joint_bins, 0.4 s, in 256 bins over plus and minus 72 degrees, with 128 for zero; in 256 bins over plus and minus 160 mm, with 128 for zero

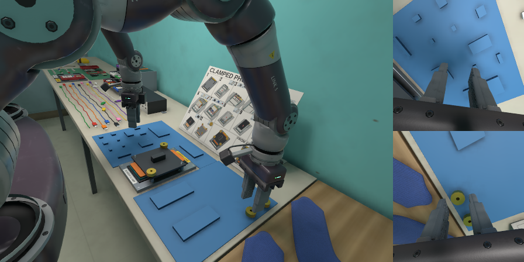R joints 7 36 27 79 0 38 8, 502 -246 51, 0 0 -100, 27 96 0, 35. L joints 9 20 32 98 1 29 -50, 422 247 76, 0 0 -100, 65 76 0, 36. Torso joints 680. Base. Camera 137 -439 421, 58 67 -46, 78 -62 8

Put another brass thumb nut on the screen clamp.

129 132 128 126 129 127 125 94 132 130 130 128 127 124 147 96 128 128 128 128
